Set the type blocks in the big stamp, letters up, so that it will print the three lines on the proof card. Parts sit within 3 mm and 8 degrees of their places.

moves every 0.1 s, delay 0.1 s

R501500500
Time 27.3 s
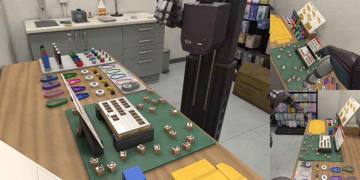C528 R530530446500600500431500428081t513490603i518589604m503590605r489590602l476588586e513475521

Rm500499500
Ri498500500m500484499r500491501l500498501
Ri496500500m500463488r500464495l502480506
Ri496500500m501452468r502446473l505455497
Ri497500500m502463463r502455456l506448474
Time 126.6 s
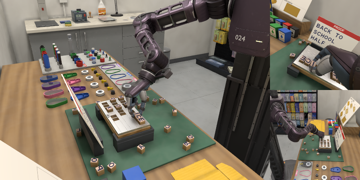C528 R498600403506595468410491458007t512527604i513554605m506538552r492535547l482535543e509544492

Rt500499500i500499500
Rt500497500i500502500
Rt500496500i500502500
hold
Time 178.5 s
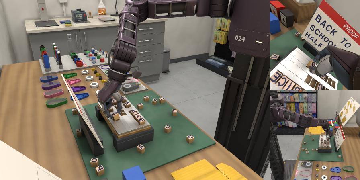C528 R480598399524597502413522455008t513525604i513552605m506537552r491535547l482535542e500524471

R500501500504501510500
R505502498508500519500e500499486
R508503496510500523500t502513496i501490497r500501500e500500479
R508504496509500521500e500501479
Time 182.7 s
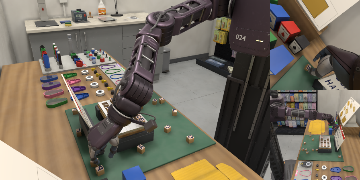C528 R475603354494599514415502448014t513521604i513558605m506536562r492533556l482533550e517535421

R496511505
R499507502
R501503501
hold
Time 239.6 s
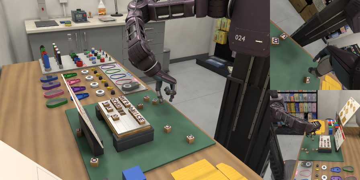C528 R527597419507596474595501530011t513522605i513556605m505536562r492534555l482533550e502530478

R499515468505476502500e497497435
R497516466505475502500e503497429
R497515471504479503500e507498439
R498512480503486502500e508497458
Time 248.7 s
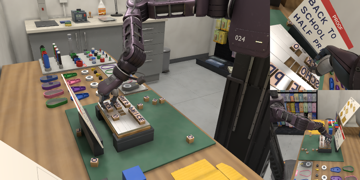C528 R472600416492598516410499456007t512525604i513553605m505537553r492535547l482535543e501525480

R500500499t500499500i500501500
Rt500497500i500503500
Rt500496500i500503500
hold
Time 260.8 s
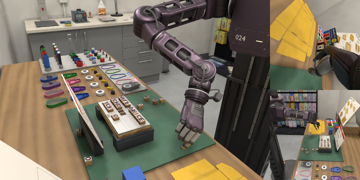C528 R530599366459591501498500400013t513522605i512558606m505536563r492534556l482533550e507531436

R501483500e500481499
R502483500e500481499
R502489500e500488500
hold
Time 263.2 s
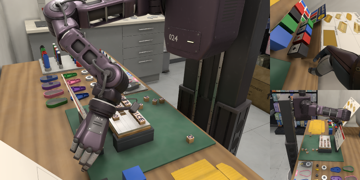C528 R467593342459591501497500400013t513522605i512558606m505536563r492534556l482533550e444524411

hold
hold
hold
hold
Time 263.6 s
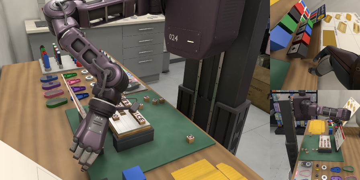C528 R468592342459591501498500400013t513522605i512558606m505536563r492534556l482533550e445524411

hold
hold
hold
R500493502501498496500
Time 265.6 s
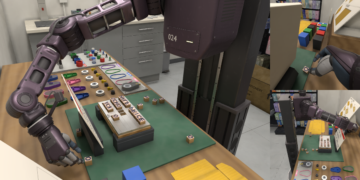C528 R458607361548580536540517410013t513522605i512558606m505536563r492534556l482533550e444537421

R502508504
hold
hold
hold
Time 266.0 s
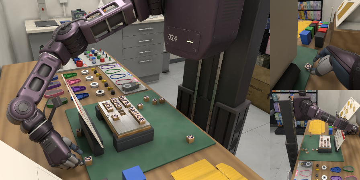C528 R458610362550578538542517411013t513522605i512558606m505536563r492534556l482533550e447541419

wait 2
R504503503
R507507505500499500500
R509510506
R508510505
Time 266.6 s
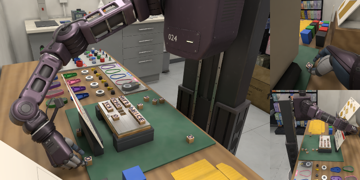C528 R460612364550578539542517411013t513522605i512558606m505536563r492534556l482533550e447542420

R507508504e500501502
R505506503
hold
hold
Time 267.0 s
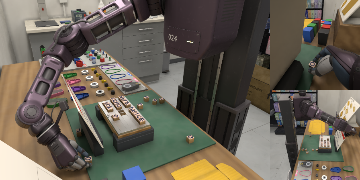C528 R462615365550577539542517411013t513522605i512558606m505536563r492534556l482533550e447543421

hold
Rt500506500i501493500
hold
Rt500506500i501493500
Ri501494500
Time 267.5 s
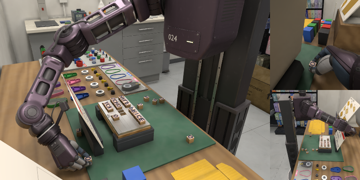C528 R462615365550577539542517411006t513526605i513553606m505536563r492534556l482533550e447543421

Rt500506498i501493498m500500499r500500499
Rt501511496i502488495m500500498r500500497l501500498
Rt501515495i502485494m500500497
hold
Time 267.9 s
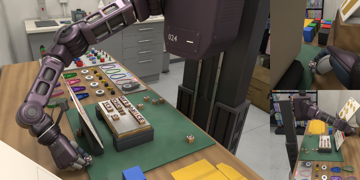C528 R462615365550578539542517411004t513527605i514550606m505536561r492534554l482533548e447543421

Rm500500497r500500498l501500498
Rt502515495r500500498
R501498499m500500497r500500498l500500498
R498493497
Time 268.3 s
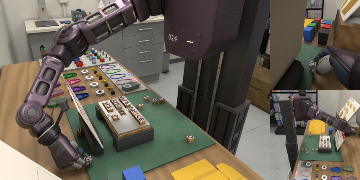C528 R461615365550577539542517411004t513527604i513551606m506537558r492534551l483533546e447543421

R495487494t502514496m500500497r500500498l500500498
R499481491501500501500
R507476489
R519469487503500500500m500500498r500501498l500501499
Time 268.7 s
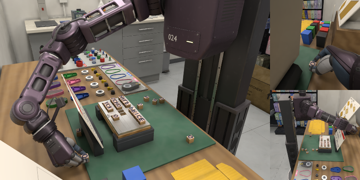C528 R461608362549578539542518411004t513527605i513551606m506537555r492534550l482533545e445539420

R528464486504500500500e493475496
R536461485505500500500e494472493
R539460484504501500500m500501499r500501499l500501499e496472491
R540461485504501500500e498474489
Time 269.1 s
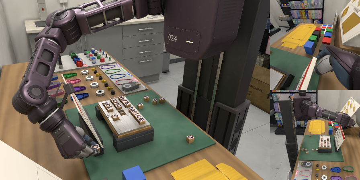C528 R474593356549575544542523412004t513527605i513551606m506537554r492535548l482534544e443529417

R538463486e500477487
R533470489e501481489
R528477493r499501499
R525489499
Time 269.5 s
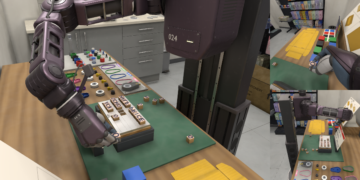C528 R485581352549574545542526413005t513527605i513551606m506538553r492535548l482535543e443522413

R525499505501499500500
R524511512
R523521518
R523532524499500499500e499514507
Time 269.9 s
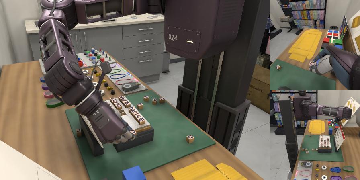C528 R496584355549574546542526413005t513527605i513551606m506538553r491536547l482535543e443521413

R524539528
R524542531498499500500
R524542531496499500500
R521540528494499500500
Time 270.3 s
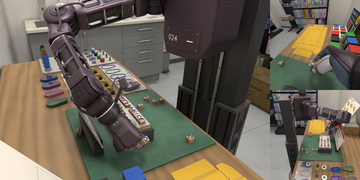C528 R505600367549575544543523413005t513527605i513551606m506538553r491536547l482535543e443529417

R518536523494500500500
R511528514495500500500e504517505
R506522507e504513501
R503515501e503509500
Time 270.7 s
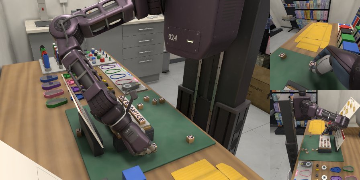C528 R510612374549578539544517412005t513527605i513551606m506538553r491536547l482535543e445537420

R501509500e502506500
Re501503501
hold
hold
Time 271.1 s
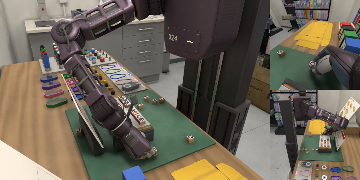C528 R510615374549578539543517412005t513527605i513551606m506538553r491536547l482535543e445539420

hold
Rt501507498i501492498
Rt500499500i500499500
Rt500498500i500502500
Rt500496500i500504500
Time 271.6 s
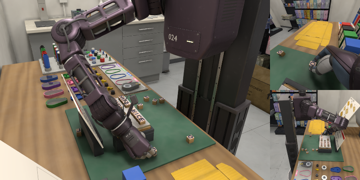C528 R510615374549578539543517412007t513525605i513552606m506538553r491536547l482535543e445539420

Rt500495500i500506499m500500502r500500501l500500501
Rm500499504r500500503l501498502
Rt500498500i500502500r500499503l500499504
Rm500499506r500498505l500499503
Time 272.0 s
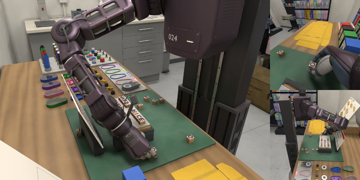C528 R510615374549578539543517412014t513521605i513557605m506537556r491536549l482533545e445539420

Rt500501500i500499500r500499503
Rm499500504r500500503l500500501
Rr500500502l501500501
Rm500500502l501500501
Rl500500501
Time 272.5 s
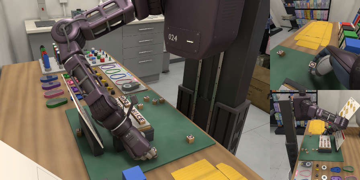C528 R510615374549578539543517412012t513522605i513557605m505536562r491534554l482533548e445539420

R501498499t500498500i500502500r500500501l500500501
R501491499l500500501
R499482500l501500501
R492470503499500501500r500499501l501500501
R483460506498499502500
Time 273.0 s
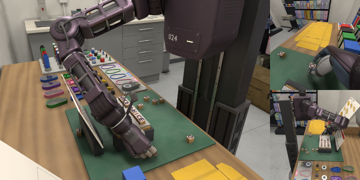C528 R509610374549578539543517412015t513520605i513558605m506536562r491534555l482533549e443534421

R474454509498499503500l500500501
R470452510498499503500e487462530
R468451511497499504500
R468450510497499504500
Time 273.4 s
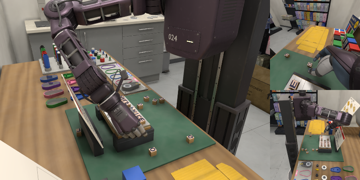C528 R498592377545581537544516411015t513520605i513558605m506536562r491534555l482533550e438519433

R468453510497499503500
R468456509498499503500
R467462508497500502500
R465466507497501501500e503484529
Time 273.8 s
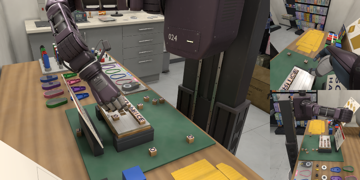C528 R485573381541585533544514411015t513520605i513558605m506536562r491534555l482533550e437510447

R461472507496502500500
R458476506496503500500
R452479505495504500500
R448482505494505499500
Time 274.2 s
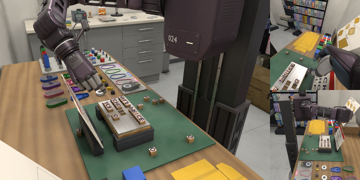C528 R468563384542587527540509409015t513520605i513558605m506536562r491534555l482533550e439507458

R449485505494505499500
R455490505495504499500e501502506
R463496504496503499500e500501501
R471503504497503499500
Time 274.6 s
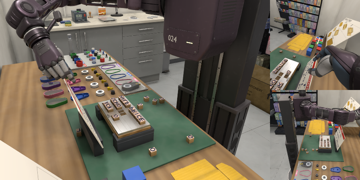C528 R448557386544588517535501406015t513520605i513558605m506536562r491534555l482533550e440508461

R478512504498502498500
R482519505499502498500
R488530506501501497500
R493539506502501497500
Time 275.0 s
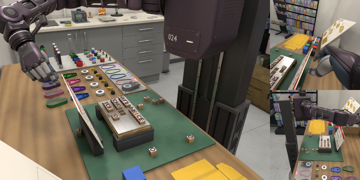C528 R440561388547587513532497405015t513520605i513558605m506536562r491534555l482533550e440511460

R497548507502500497500e499522491
R499555508502500496500e499526487
R501559510503500495500e500529484
R503559510503500495500e502532483
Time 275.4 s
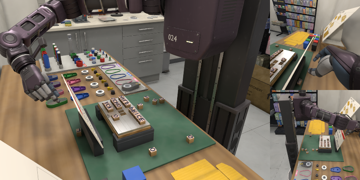C528 R438583391553583516531498405015t513520605i513558605m506536562r491534555l482533550e439523455

R506555510503499495500e504532482
R509548510503499495500
R510537508503499496500
R509525506502500498500
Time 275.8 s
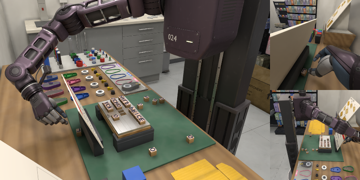C528 R440604396559578520532499405015t513520605i513558605m506536562r491534555l482533550e441535448

R507514503501500499500
R505507502
hold
R502500500
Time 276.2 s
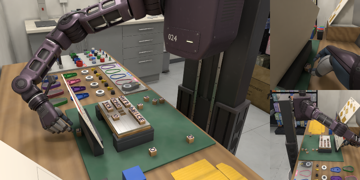C528 R442609397561577521532500405015t513520605i513558605m506536562r491534555l482533550e442538448

hold
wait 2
R504503501500500499500
R507507501501501498500
R510510502
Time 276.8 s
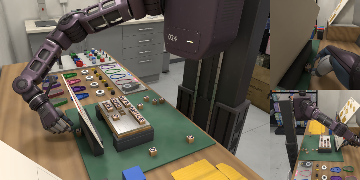C528 R443610397561576521532500405015t513520605i513558605m506536562r491534555l482533550e442539448

R510510503
R508508502
R506505502
hold
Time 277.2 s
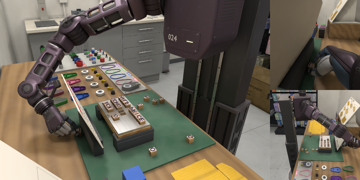C528 R446614398562575521531500405015t513520605i513558605m506536562r491534555l482533550e443540449

hold
hold
Rt500506500i500495500
hold
Rt500506500i500495500
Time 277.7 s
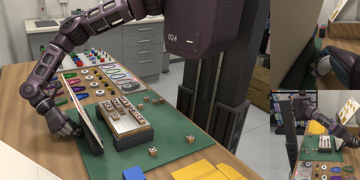C528 R447614398562576521531500405012t513522605i513557606m506536562r491534555l482533550e443540449

Rt500505500i500494500
Rt500504499i500495499
Rt501509497i501491497m500500498r500500498l500500499
Rt501514495i502487495m500500497l501500498
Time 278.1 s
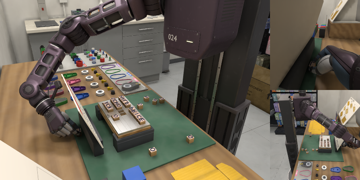C528 R447614398562576521531500405008t512525605i513554606m506536562r491534555l482533550e443540449

Rr500500497
Rt501515496i502486496m500500497l501500498
Rm500500497r500500498l501500498
Rr500500498
Rm500500497r500500498l500500498
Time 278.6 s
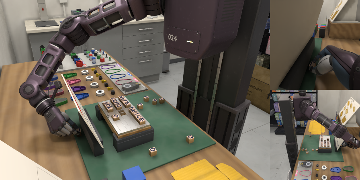C528 R447614398562576521531500405006t512526605i513553606m506536558r492533552l483533547e443540449

R499496499
R494491497m500500497r500500498l500500498
R488484499499502501500
R483478505499505501500
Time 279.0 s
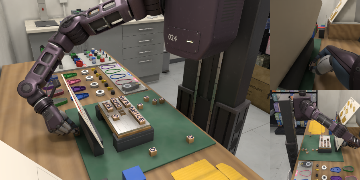C528 R444611398562576520531500405006t512526605i513553606m506537555r492533550l482533545e442539449

R478473515498511501500m500501498r500501498l500501499
R473468525496518502500
R473467530496521503500
R476469530496520503500e511484548
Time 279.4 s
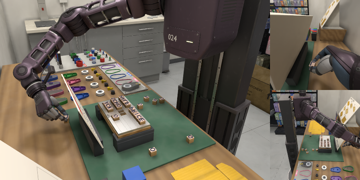C528 R434600406562578503510496401007t512526605i513553606m506537553r492534548l482534544e443531464

R482475528497518503500
R487481526498517503500
R494488525498517504500
R500494525499516504500
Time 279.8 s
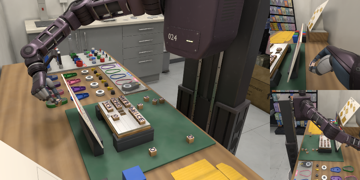C528 R428592415558580488489493401007t512526605i513553606m506538553r492534548l482534544e447527476

R507501525500515505500
R513506526502515506500
R519511529504514508500
R522514532507512510500
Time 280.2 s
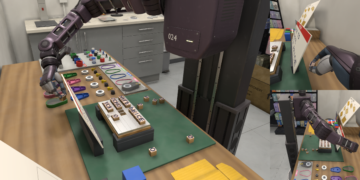C528 R431594427546586477466493406007t512526605i513553606m506538553r492534548l482534544e458520493

R521514529509509510500
R517510521509505509500
R511507513507501506500
R506504507505500504500
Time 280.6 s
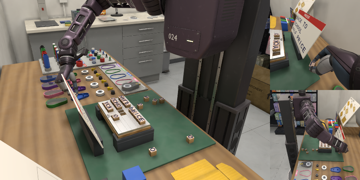C528 R438599437533593483459499409007t512526605i513553606m506538553r492534548l482534544e464514500

R503502503
hold
hold
hold
hold
